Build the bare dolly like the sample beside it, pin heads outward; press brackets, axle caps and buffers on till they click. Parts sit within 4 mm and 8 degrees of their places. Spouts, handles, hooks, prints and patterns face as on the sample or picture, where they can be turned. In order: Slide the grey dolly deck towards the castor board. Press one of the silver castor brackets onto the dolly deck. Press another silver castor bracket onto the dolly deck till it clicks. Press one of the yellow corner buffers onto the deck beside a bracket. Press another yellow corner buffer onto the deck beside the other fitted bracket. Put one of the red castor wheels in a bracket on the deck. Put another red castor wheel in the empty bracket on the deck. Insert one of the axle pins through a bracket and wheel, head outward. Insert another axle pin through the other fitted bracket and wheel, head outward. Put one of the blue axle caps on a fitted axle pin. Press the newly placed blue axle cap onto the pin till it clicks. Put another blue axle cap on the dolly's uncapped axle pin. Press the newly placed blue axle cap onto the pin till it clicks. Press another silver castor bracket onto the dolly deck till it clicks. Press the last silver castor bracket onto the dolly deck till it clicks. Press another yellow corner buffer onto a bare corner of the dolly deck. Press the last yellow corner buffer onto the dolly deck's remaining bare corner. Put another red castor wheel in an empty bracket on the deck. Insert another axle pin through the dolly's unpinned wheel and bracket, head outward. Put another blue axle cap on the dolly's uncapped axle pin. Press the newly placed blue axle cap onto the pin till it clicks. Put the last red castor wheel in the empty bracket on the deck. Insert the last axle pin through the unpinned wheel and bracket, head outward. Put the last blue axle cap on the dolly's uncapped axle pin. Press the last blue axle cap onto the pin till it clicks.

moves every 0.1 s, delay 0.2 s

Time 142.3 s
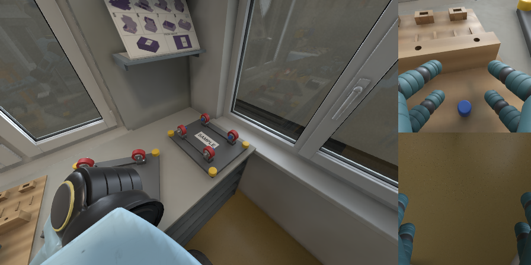C541 R580674189500600500557499582111t519434631i519566631m481566631r481434631e594561141 L329635264467543584593500536046t519531631i519469631m481470631r481531631e420600235 E544541

hold
L500500501
hold
L500500501t500495500i500505500m500504500r500495500
L501503501
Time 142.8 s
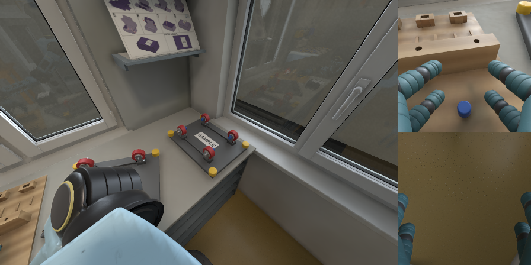C541 R580674189500600500557499582111t519434631i519566631m481566631r481434631e594561141 L329636264467541585593500536046t519531631i519469631m481470631r481531631e420600235 E544541

L501508500t500495500i500505500m500505500r500495500
L501514499t500495500i500505500m500504500r500495500e495496498
L500517499t500495500i500505500m500504500r500495500
L500515499t500498500i500502500m500502500r500497500
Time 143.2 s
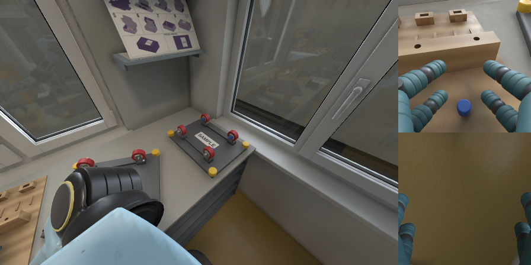C541 R580674189500600500557499582111t519434631i519566631m481566631r481434631e594561141 L329637264467541585593500536036t519526631i519474631m481474631r481526631e420600236 E544541

L500510500t500493498i500511497m500511497r500488497
Lt500497499i500503499m500503499r500496499
L500502501t500501501i500500501m500500501r500501501
Lt500503501r500505501
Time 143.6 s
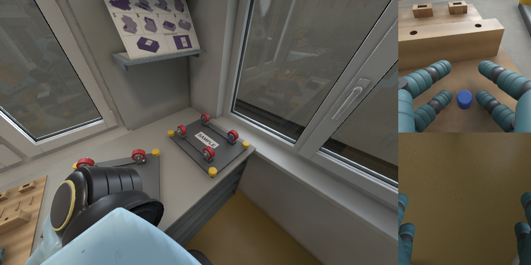C541 R580674189500600500557499582111t519434631i519566631m481566631r481434631e594561141 L329642263467541585593500536023t519520630i519481630m481480630r481518630e418599236 E544541

hold
hold
Lm500506500r500495501
Lm500511497r500489497
Lm500511497r500489497
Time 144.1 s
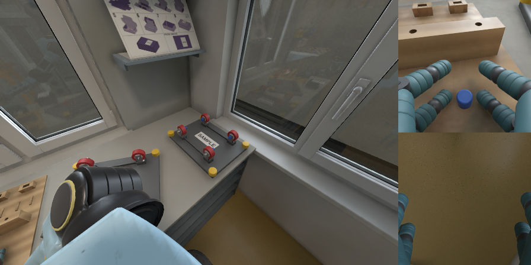C541 R580674189500600500557499582111t519434631i519566631m481566631r481434631e594561141 L329642263467541585593500536027t519522631i519478631m481478631r481522631e418599236 E544541

Lm500511496r500489496
Lm500511496r500490496
Lr500490496
Lm500510496
